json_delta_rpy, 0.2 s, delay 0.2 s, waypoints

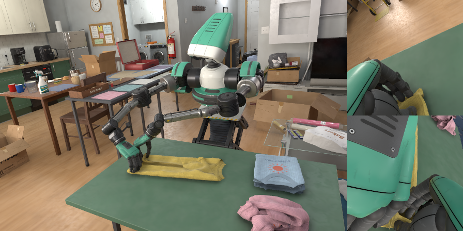R 651 -196 18, 0 0 -100, 9 100 0, 10, tips 15 34 125, 21 59 125, 4 59 126, -12 60 122, -27 60 109. L 546 -219 19, 0 0 -100, -32 95 0, 13, tips 15 -31 124, 21 -58 125, 4 -61 125, -12 -58 122, -28 -62 109. Base. Camera 1429 481 628, -81 -47 -34, -47 88 -9

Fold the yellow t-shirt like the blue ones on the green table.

{"right": {"position": {"x": 0.9, "y": 6.1, "z": -2.4}, "rotation": {"roll": -0.1, "pitch": 0.1, "yaw": 0.0}, "grip": 0.00, "thumb": {"thumb_x": 0.1, "thumb_y": 5.0, "thumb_z": 0.0}, "index": {"index_x": 0.0, "index_y": -7.3, "index_z": 0.2}, "middle": {"middle_x": 0.0, "middle_y": -8.0, "middle_z": -0.2}, "ring": {"ring_x": 0.0, "ring_y": -8.1, "ring_z": 0.0}, "little": {"little_x": -0.4, "little_y": -9.5, "little_z": 0.1}}, "left": {"position": {"x": -2.0, "y": 5.6, "z": -2.3}, "rotation": {"roll": -0.1, "pitch": 0.3, "yaw": 0.1}, "grip": 0.00, "thumb": {"thumb_x": 0.0, "thumb_y": -6.8, "thumb_z": 0.3}, "index": {"index_x": 0.1, "index_y": 8.8, "index_z": -0.1}, "middle": {"middle_x": 0.0, "middle_y": 7.4, "middle_z": 0.2}, "ring": {"ring_x": 0.0, "ring_y": 9.6, "ring_z": -0.5}, "little": {"little_x": -0.1, "little_y": 6.4, "little_z": 0.0}}, "base": {"forward": -0.4, "left": -0.4, "turn_left": 0.0}}
